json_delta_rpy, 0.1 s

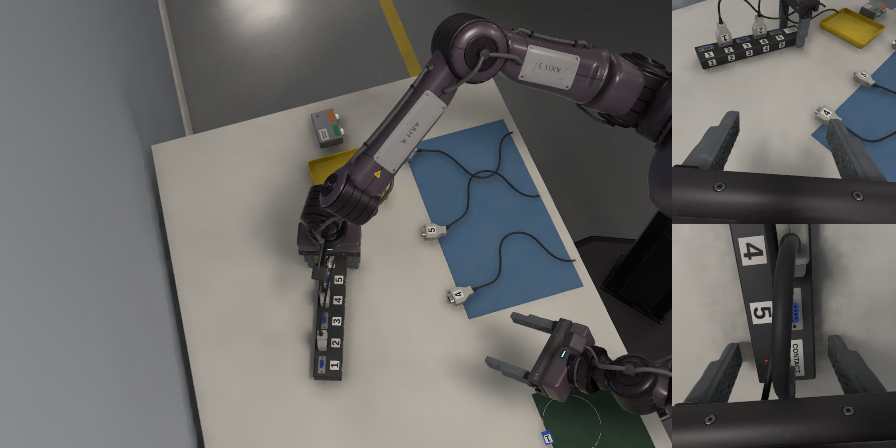R 513 -524 23, 0 0 -100, 57 -82 0, 75. L 500 -173 147, 6 -86 -50, -100 -7 0, 76. Camera 900 -115 1236, -33 -33 -88, -61 79 -7

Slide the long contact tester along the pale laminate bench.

{"right": {"position": {"x": 0.3, "y": -0.2, "z": -0.1}, "rotation": {"roll": 0.2, "pitch": -0.1, "yaw": 0.0}, "grip": 0.32}}
